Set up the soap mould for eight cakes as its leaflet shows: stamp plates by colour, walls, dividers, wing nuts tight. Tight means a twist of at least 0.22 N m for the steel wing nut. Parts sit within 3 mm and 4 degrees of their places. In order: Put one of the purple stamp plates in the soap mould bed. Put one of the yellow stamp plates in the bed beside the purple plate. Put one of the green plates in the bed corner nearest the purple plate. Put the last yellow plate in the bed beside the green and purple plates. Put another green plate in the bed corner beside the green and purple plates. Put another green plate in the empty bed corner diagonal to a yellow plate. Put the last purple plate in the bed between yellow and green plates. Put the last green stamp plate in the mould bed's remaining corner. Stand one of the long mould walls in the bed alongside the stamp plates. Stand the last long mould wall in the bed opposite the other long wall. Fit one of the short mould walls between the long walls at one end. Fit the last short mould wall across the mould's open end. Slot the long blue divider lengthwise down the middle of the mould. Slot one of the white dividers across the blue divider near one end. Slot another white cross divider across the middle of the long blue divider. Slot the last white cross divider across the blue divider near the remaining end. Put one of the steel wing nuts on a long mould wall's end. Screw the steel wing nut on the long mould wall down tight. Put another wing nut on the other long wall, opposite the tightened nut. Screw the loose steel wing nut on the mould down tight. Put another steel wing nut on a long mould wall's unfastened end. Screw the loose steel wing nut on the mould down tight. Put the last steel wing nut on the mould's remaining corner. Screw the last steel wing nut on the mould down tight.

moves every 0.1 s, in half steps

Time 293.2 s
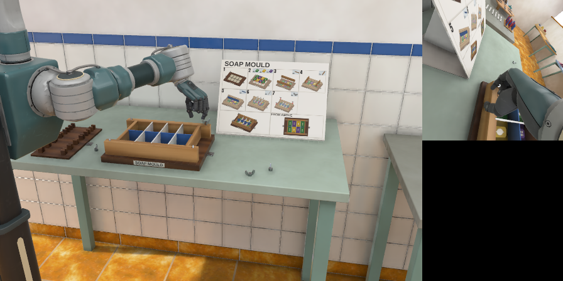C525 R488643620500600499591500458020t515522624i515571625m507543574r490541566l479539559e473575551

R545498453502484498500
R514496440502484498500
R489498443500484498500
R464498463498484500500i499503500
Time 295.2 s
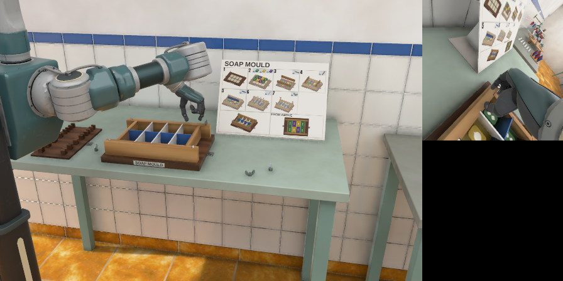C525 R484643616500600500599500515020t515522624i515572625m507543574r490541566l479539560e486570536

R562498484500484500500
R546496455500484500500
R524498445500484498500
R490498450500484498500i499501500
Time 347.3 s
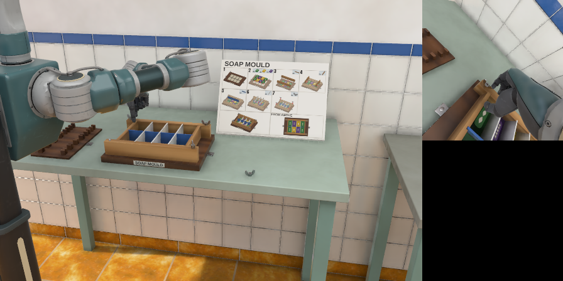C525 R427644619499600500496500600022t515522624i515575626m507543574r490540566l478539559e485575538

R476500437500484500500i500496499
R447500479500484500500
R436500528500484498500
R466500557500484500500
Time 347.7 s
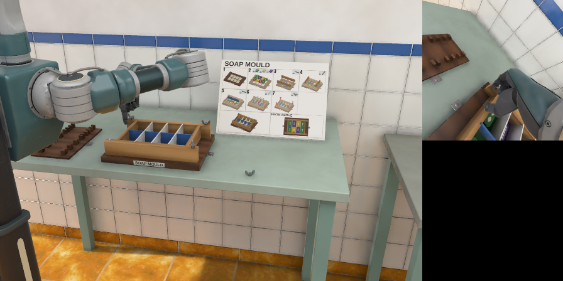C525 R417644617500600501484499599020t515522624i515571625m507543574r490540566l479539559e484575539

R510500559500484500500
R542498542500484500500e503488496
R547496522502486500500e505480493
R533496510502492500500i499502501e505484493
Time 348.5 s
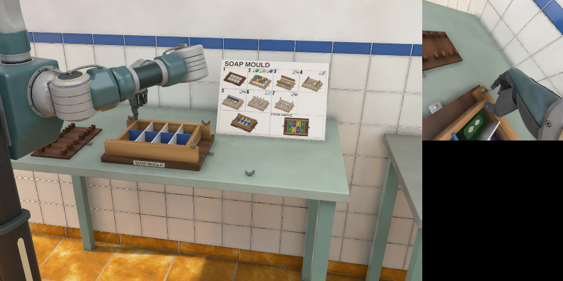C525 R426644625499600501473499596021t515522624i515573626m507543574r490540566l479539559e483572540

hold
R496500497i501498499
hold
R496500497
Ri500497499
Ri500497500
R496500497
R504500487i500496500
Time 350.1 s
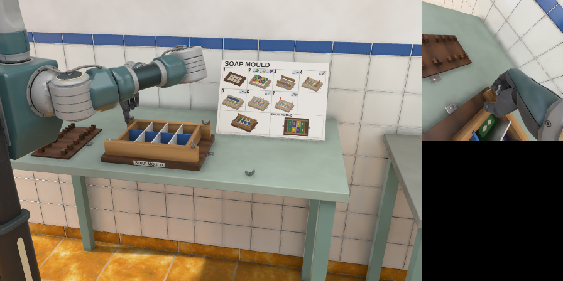C525 R419645622499600500473500596019t515522624i515570625m507543574r490540566l479539559e483573540

R541496531
R548496504i499502500
R544498477i499502501
R527500450
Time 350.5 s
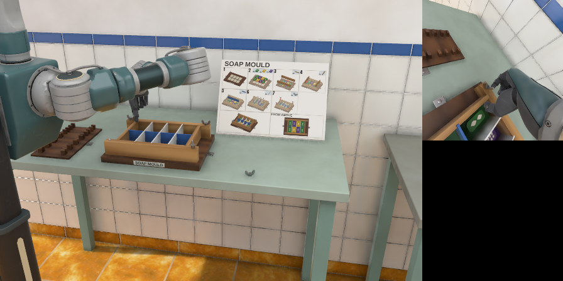C525 R428644621499600501472499596022t515522624i515576626m506543574r490540566l478539559e485573537

R502500429i499496500e527492460
R466500448
R430500494i500495499
R437500538i500499500
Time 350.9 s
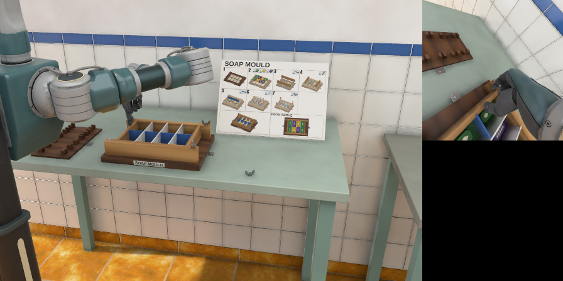C525 R420644615499600501473499596020t515522624i514571625m507543574r490540566l479539559e487572535

R478500559
R519498554
R541498533
R546498504i500501500
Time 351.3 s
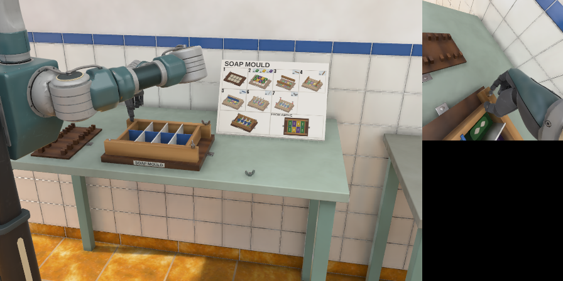C525 R423644624499600500472499596020t515522624i515571626m507543574r490540566l479539559e483573541

R545498475
R527500448
R502500429
R466502448i500495499
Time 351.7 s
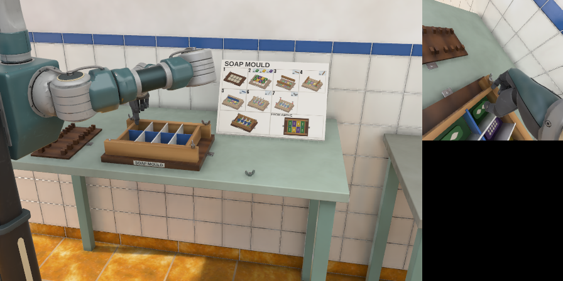C525 R427644614499600501473499596021t515522624i515573626m507543574r490540566l479539559e489573532

R430500494
R435500538
R474500556
R510500548t500505500i500496500
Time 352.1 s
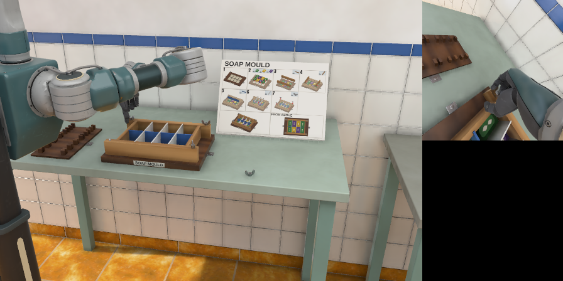C525 R419645621499600500473500596020t515522624i515571625m507543574r490540566l479539559e483574540

R524498528500500500500t500509500
R520498516500506500500t500504500i500496500e495494505
R515500509500516498500t500503500i500496500
R507500505500524498500t500502500i500496500
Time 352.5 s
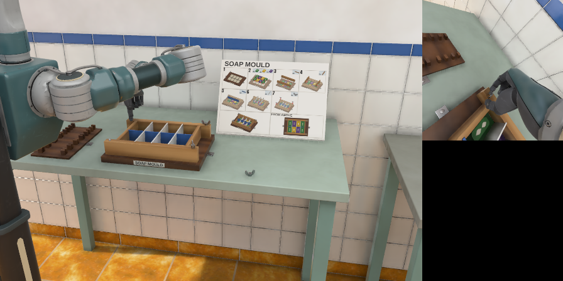C525 R422645625499600500479500598011t515528624i516566625m507543574r490540566l479539559e482573542

R503500505500532498500t500499500i499500500
R501500504500542500500t500506498i500494498m500500499r500500499
R499500504500550500500t501515496i501485496m500500497r500500497l500500498
R499500504500554498500t503524492i503478492l501500497
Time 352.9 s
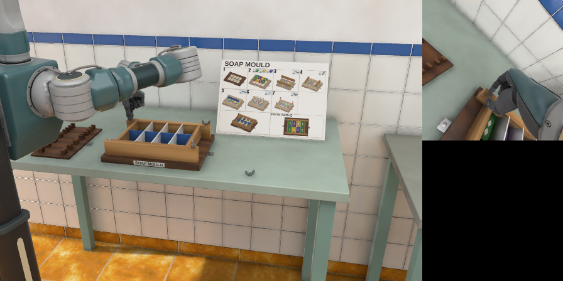C525 R421645626499600500509500600007t514530624i516561624m507543572r490540564l478539558e479574545

R497500504500558498500t503525492i503479492m500500497r500500497
R499500504500560498500t504525491i503482492m500500497r500500497l501501498
R498500502500558500500t505519493i502485493m500500497r500500497l501501498
R496500497500550500500t507508497i500491496m500500497r500500497l500500498
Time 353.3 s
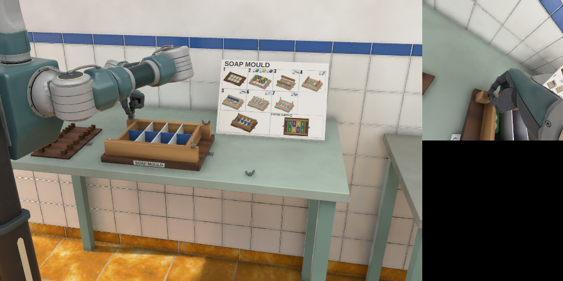C525 R422645627499600501548499588000t510543620i519554623m507543569r490540560l479540555e473575551

R496498497500536500500t506500501i499496499m500500497r500500497l500500498
R499498496498524500500t506496502i498500500m500500497l500500498
R499498496498520500500t507494503i498502501m500500497r500501498l500501498
R499500496498520498500t507492503i498504501m500501498
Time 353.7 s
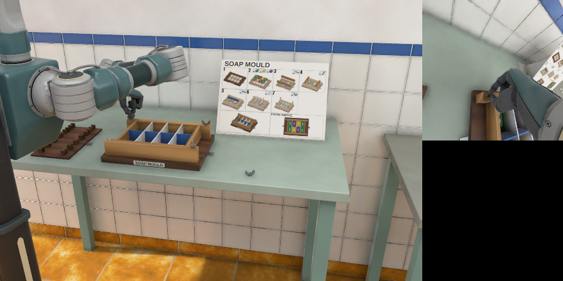C525 R421644627499600501563500578000t508543620i518554623m507543565r490540558l479540552e469576554

R499500494500520498500t507491503i498506501m500501500r499502500l500501500
R499500494500520500500t508490503i498507501m500501502r499501502l500500501
R499500494500520500500t508489504i498507502m500500503r500500503l500499503
R499500494498520500500i498508502m500499504r500500503
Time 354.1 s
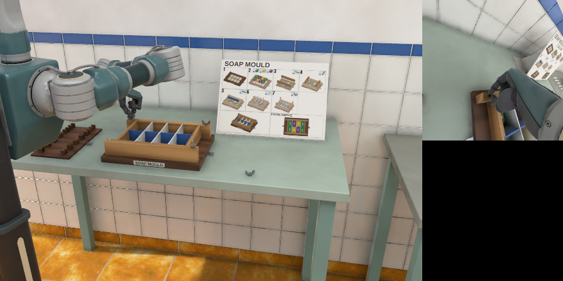C525 R421644627499600501573500569000t507543620i518554623m507544567r490541560l478540554e466576556

R499500494498520498500t508488504m500499504r500500503l501499503
R497500493498522498500
R499500494500522500500m500500502r500499502l501500502
R499500494500520500500i497509502m500500502r500499502
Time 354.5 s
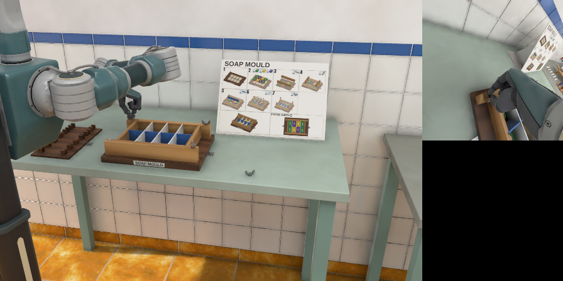C525 R422644627499600501582500557000t507543620i518554623m507543571r490541563l479540557e463577558

R498498498500494500500l500500501
Ri497507502
Rt508490504
hold
hold
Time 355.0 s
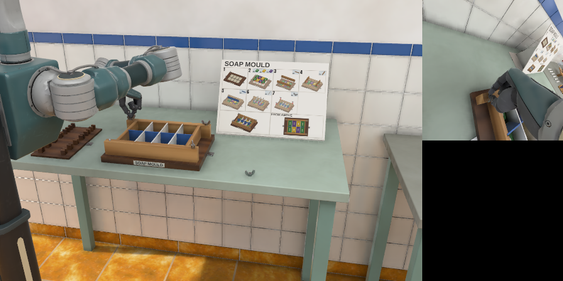C525 R422644628499600501579500561000t507542620i517554623m507543572r490540564l479540558e463577558

R497500495500478498500m500500501r500500501l500500501
R497498495500454498500t508490504
R499498496500444498500t508491504
R498498498500446498500
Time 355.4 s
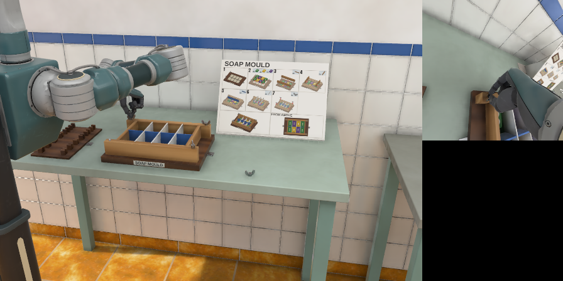C525 R422644627500600501557499582000t511540622i516557624m507543573r490540565l478540558e468575554

R496486497500464500500t505491503i499507502
R497472493500486500500t503491502i500503501m500500501r500500501l501500501
R509454483500508500500t502492502i500502501
R532446469500526500500m499500501r500500501
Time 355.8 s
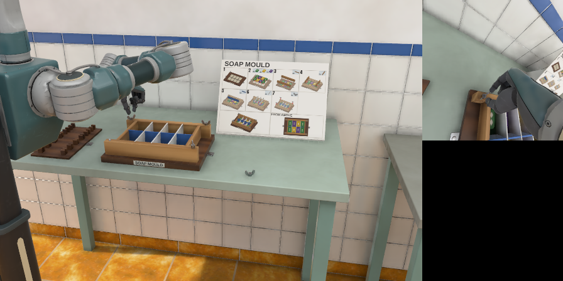C525 R424637625500600501553500585006t515531624i516562625m507543574r490540566l479539559e472572551

R561462450502544500500i499501500
R582486433502558498500
R592500426500566498500
R592502424498568498500
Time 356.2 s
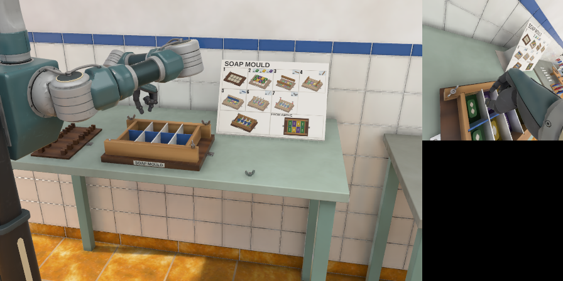C525 R441634611501600502583498555008t515530625i515563625m506543574r490540566l479539559e480569543

R592502424498568498500
R590502424499566496500
R592500426499566496500e527474458
R592500426498568498500e519450461
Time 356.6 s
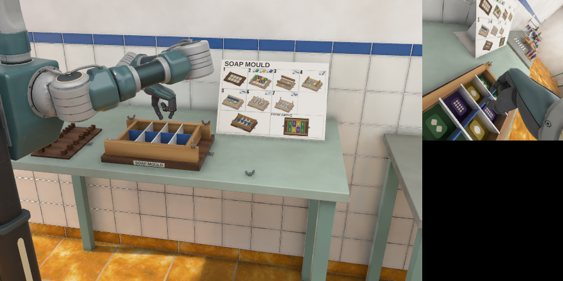C525 R461634596504600502599496510008t515530625i515563625m506543574r490540566l479539559e487568534

R592498426498568498500e517448458
R592500424496568497500e522470453
R594500425496568497500e523478451
R594500425498568498500e523488449
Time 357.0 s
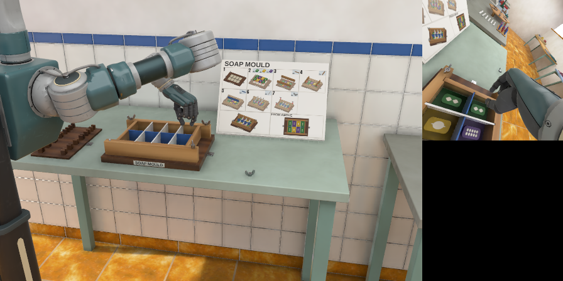C525 R481634580505600498592495462008t515530625i515563625m506543574r490540566l479539559e491560524

R594498427498568498500
R592498426496568499500
R592500426496566499500
R592502424496566497500
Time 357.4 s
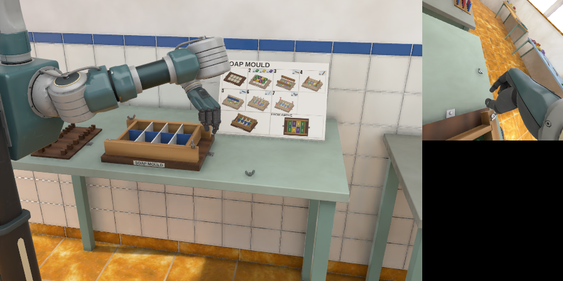C525 R501634564504600494563493423008t515530625i515563625m506543574r490540566l479539559e497561512

R592502424496566497500
R592506426498566500500
R587530432498562500500e511524471
R578560438498556500500e508532491
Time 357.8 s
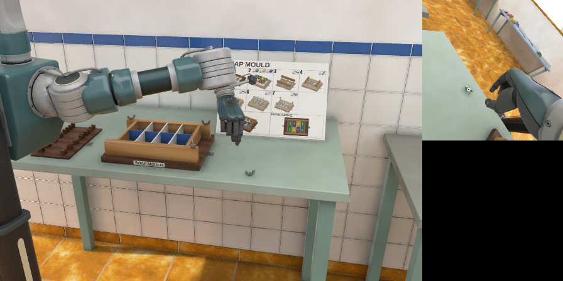C525 R520639549501600491522491403008t515530625i515563625m506543574r490540566l479539559e500566503

R554580458498538500500
R528584476498520498500
R508566491498508498500
R499542496
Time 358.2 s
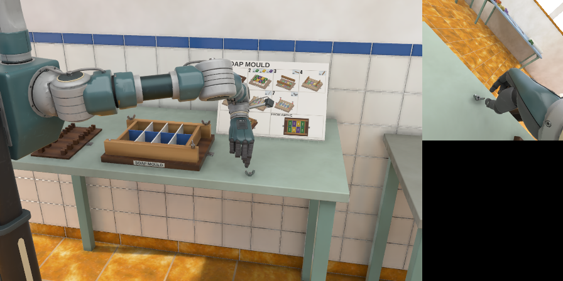C525 R526654545500599490507490401008t515530625i515563625m506543574r490540566l479539559e500573505

R498520500
hold
hold
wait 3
R496496499
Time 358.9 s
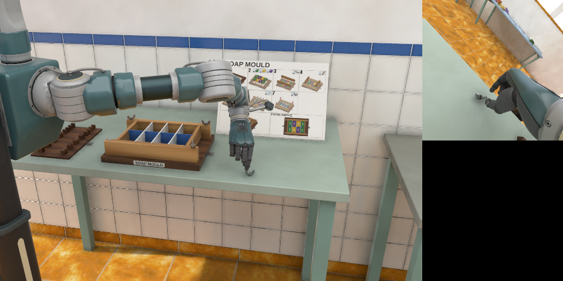C525 R526656545500599490507490401008t515530625i515563625m506543574r490540566l479539559e500575505

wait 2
R498498500
hold
R498500500
R498510500
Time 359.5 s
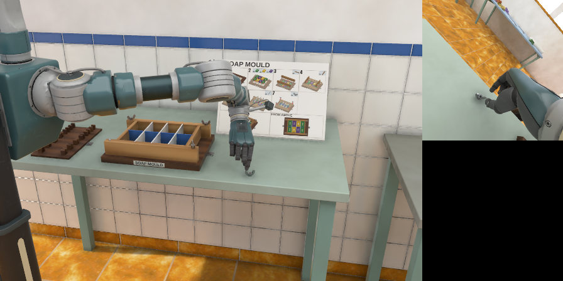C525 R526656545500599490507490401008t515530625i515563625m506543574r490540566l479539559e500575506

R500522502
R500528502
R498524500t500504500i500498500
R496514497t500506500i501496500
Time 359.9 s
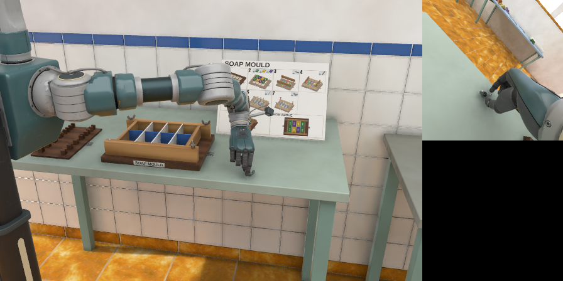C525 R527662545500599490507490401005t515532625i515562625m506543574r490540566l479539559e500577508

Rt500506500i501495500
Rt500505500i500495500
Rt500505500i500495500
Rt500505500i500495500
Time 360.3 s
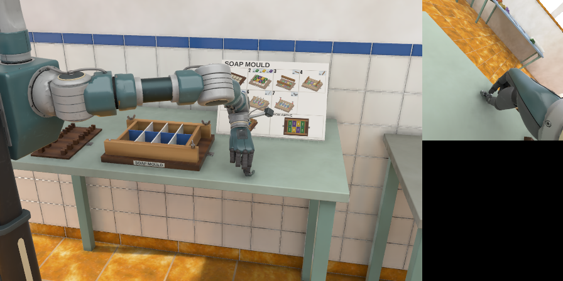C525 R526662545500599490507490401000t515538625i516556626m506543574r490540566l479539559e500578508

Rt500505500i501495500
Rt501505498i501496498
Rt501514494i502486494m501500498r500500498l500500498
Rt503523489i504478489m501500497r500500497
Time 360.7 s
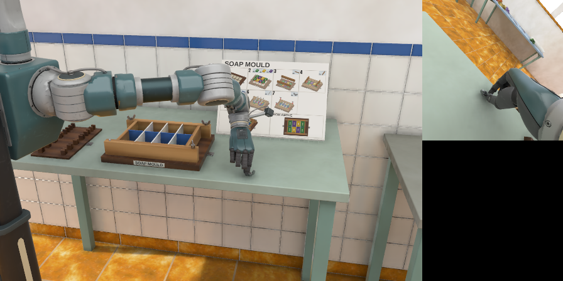C525 R527662545500599490507490401000t515541624i516554625m506543573r490540565l479540558e500578508

R498496500t503525488i505476488m500500497l500500497
R496484499t503524489m500500497r500500497
R496468499m500500497r500500497l501501498
R492444501m500500497l501501498
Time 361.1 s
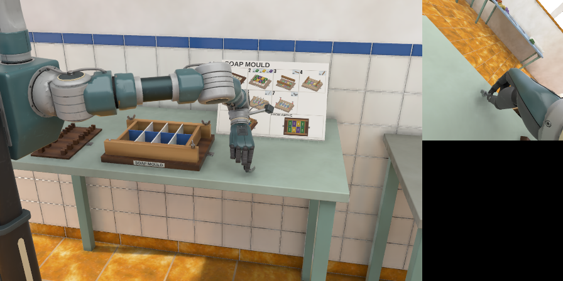C525 R526658545500599490507490401000t515542624i516554625m506544569r490540561l479540556e500576507

R484424501m500500497r500500497l500501498
R464406508500498500500
R441402512500494500500m500500497r500501497l500500498e499454484
R413418522500492500500
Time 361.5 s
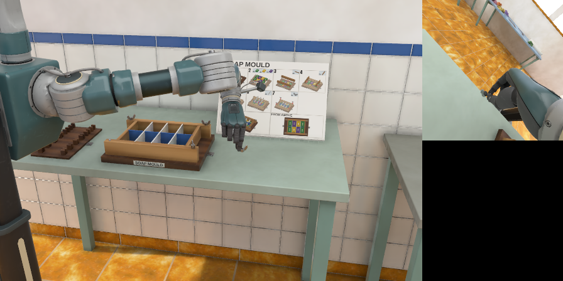C525 R518639547501600491510490401000t515542624i516554625m506544566r490541558l479541553e500568502

R394440527500490500500m500500497l500501498
R381466530500488500500e489472529
R377486532498488502500m500501498r499501499l500501498e482464546
R373496531498488502500e478470559
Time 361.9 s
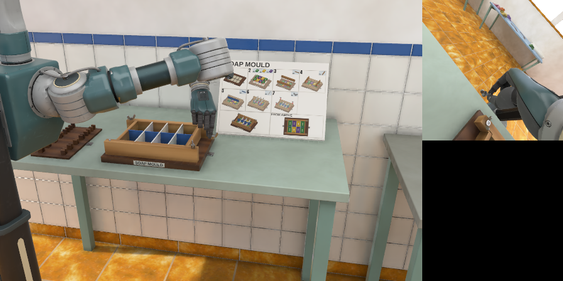C525 R494632554502600490519490402000t515542624i516554625m506544563r490542557l478542551e498561507

R373500531500488502500
R373502531500488502500r500501499
R373502531500488502500e465484573
R371502531500488502500e451472583
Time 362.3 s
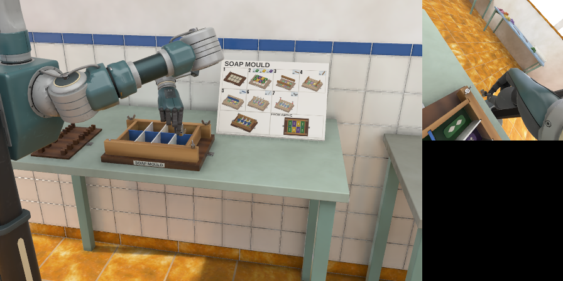C525 R469632560503600491528490404000t515542624i516554625m506545563r490542556l478542551e492557521

R371500531500488502500e445478584
R371502531500488502500e443494584
R371502531500488502500e437500583
R373502531500488502500
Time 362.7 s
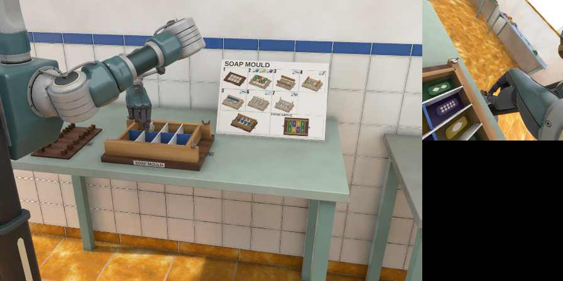C525 R443632567504599490536490407000t515542624i516554625m506545563r490542556l478542551e480554539

R373500531502488502500
R373500531502488502500
R378504528500488500500
R394516525500490500500
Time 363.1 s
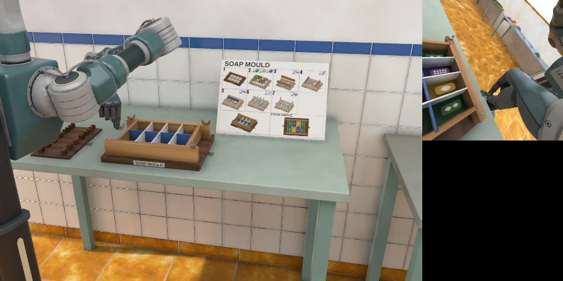C525 R417633574505599491544490411000t515542624i516554625m506545563r490542556l478542551e462556555

R420528517500494502500
R456532509502496502500
R483530503
R498518500t505523490r500501500
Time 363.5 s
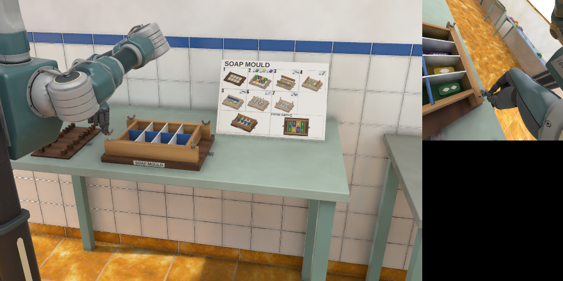C525 R409639576505600492546490412000t515542624i516554625m506545563r490542556l478542551e453561561

R498506498500500500500
hold
hold
hold
R500504502
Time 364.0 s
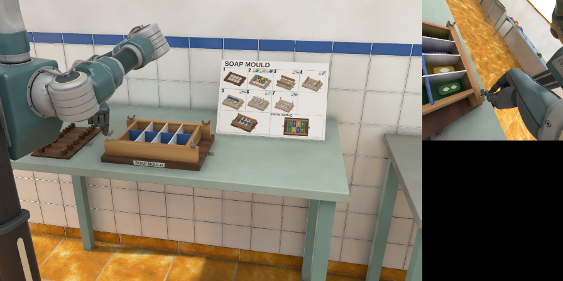C525 R409639576505600492546490412000t516541624i516554625m506545563r490543556l478542551e453561561

R500508502502500500500
R498510502
R498510500
R498510500
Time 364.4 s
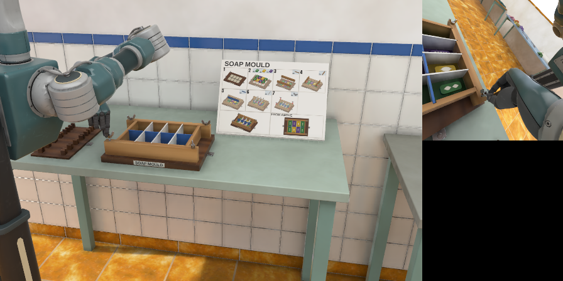C525 R409641576504600492547491412000t516541624i516554625m506545563r490543556l478542551e453563562

R498510500
R496510497
R498510498
R500498500
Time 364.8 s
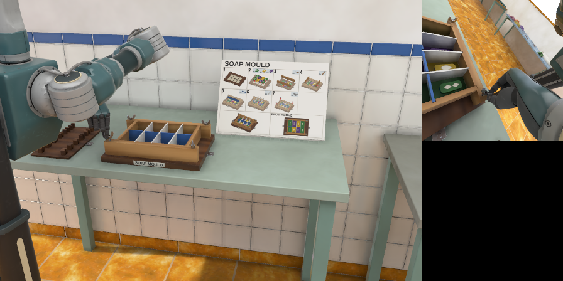C525 R409643576504600492547491412000t515542624i516554625m506545563r490543556l478542551e453564562

hold
hold
hold
hold
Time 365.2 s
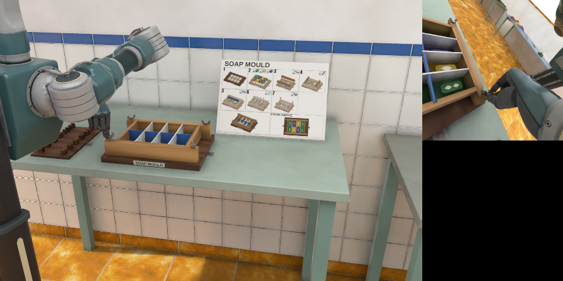C525 R409642577504600492547491412000t516542624i516554625m506545563r490543556l478542551e453563562

hold
R496502499500514498500
R496502501500530498500
R497502504500538500500
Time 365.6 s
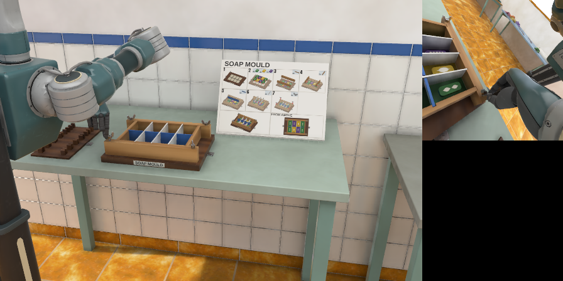C525 R409643577505600492537491408000t516542624i516554625m506545563r490543556l478542551e454564562

R499502504500536502500
R498498502500524500500
R498494500
R498494500
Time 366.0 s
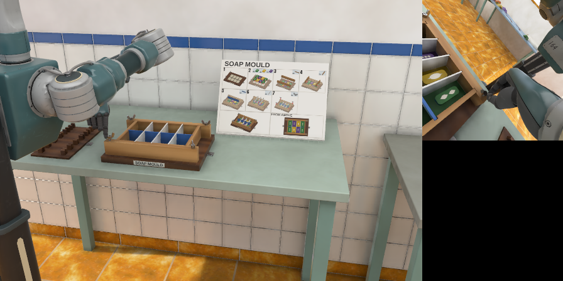C525 R409642577503600491521491403000t516541624i516554625m506545563r490543556l478542551e456565561

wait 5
R498500498
hold
hold
hold
hold
R498498500
R498496500
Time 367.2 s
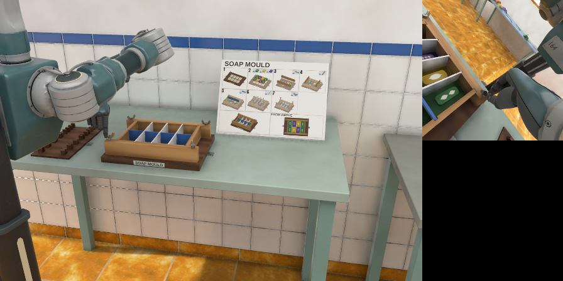C525 R409642577503600491521491403000t516541624i516554625m506545563r490543556l478542551e457564560

R498494500
R498494498
R496494497
R496494497
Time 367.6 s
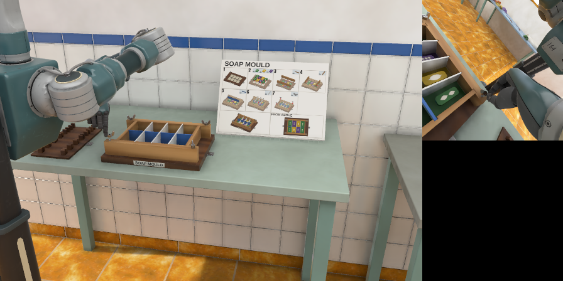C525 R409641577503600491521491403000t516541624i516554625m506545563r490543556l478542551e457564560

R498494500
R498496500
hold
hold
R496500499
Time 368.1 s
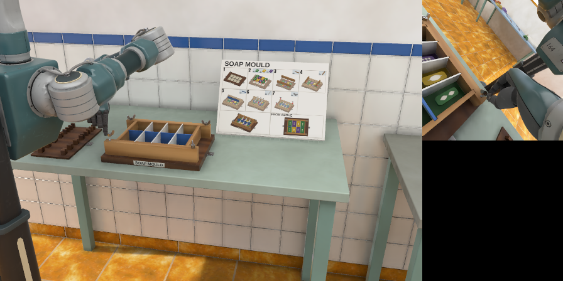C525 R409640577503600491521491403000t516541624i516554625m506545563r490543556l478542551e457563560

R492504501
R489506502
R492510501
R494510501
